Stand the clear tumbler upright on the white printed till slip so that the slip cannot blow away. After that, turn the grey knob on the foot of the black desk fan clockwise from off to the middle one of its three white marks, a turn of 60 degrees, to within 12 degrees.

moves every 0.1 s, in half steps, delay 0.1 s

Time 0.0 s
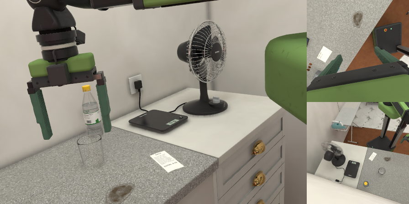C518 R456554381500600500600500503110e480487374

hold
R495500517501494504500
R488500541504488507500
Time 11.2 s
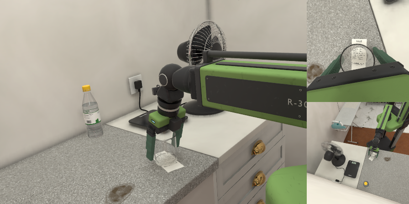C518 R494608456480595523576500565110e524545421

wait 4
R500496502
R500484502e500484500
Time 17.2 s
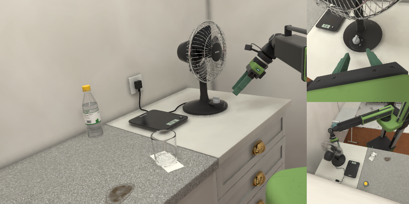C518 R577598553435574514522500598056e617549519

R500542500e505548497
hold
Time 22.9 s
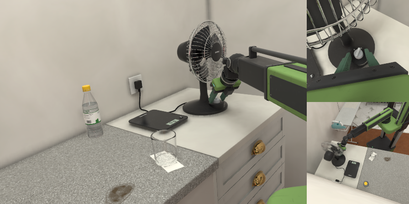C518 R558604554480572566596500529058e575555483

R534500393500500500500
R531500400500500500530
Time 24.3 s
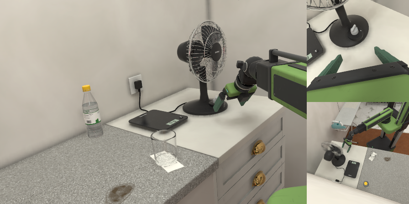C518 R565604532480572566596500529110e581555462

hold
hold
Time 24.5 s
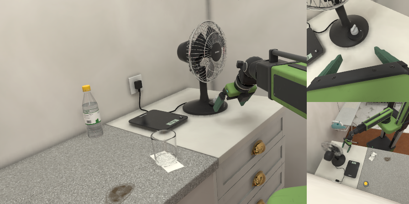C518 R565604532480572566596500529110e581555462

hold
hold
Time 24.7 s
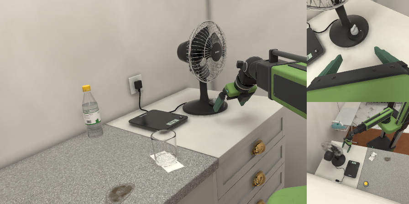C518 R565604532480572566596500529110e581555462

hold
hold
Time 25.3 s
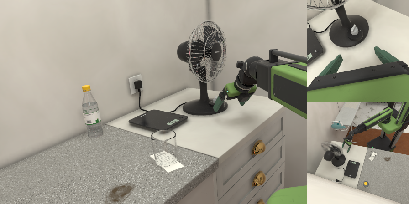C518 R565604532480572566596500529110e581555462

hold
hold
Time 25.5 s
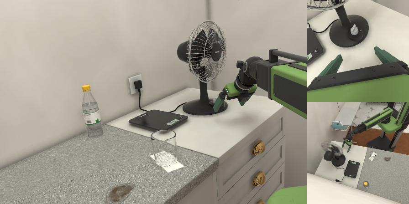C518 R565604532480572566596500529110e581555462

hold
hold
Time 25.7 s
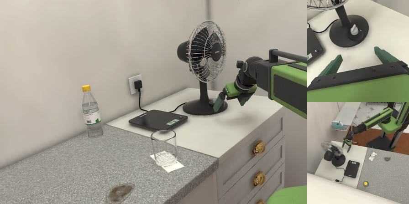C518 R565604532480572566596500529110e581555462

done
